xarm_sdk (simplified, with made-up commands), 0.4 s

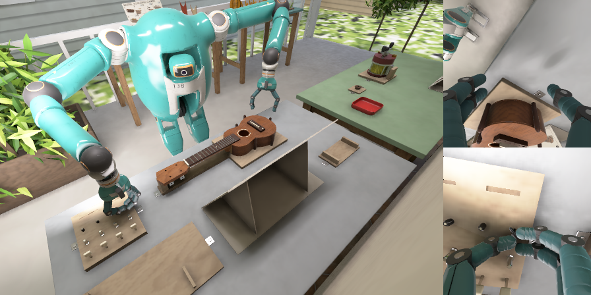R 493 -424 16, 0 0 -100, -28 96 0, 0, tips 0 -10 129, 12 7 131, -12 4 129. L 332 306 59, 18 -21 -96, 77 64 0, 89, tips 0 54 145, 12 -53 147, -12 -53 147. Base. Camera 1004 -347 646, -63 37 -68, 54 84 -3
right.set_servo_cartesian([493.0, -423.6, 15.7, 180.0, 0.2, -163.5])
right.set_gripper_position(0)
right.move_thumb(0.0, -10.0, 129.5)
right.move_index(11.5, 7.0, 131.0)
right.move_middle(-11.5, 4.5, 129.3)
left.set_servo_cartesian([332.1, 305.7, 58.8, 179.9, 16.3, 130.1])
left.set_gripper_position(603)
left.move_thumb(0.0, 53.8, 145.3)
left.move_index(11.5, -52.9, 146.7)
left.move_middle(-11.5, -52.6, 146.6)
base.move(0.0, 0.0, 0.0)

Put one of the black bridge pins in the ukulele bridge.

right.set_servo_cartesian([493.1, -421.6, 26.3, 174.0, 13.2, -162.2])
right.move_thumb(0.0, -7.3, 127.5)
right.move_index(11.5, 3.9, 129.1)
right.move_middle(-11.5, 4.4, 129.0)
left.set_servo_cartesian([331.8, 305.8, 59.1, 179.9, 16.3, 130.1])
left.set_gripper_position(602)
left.move_index(11.5, -52.9, 146.9)
left.move_middle(-11.5, -53.0, 146.8)
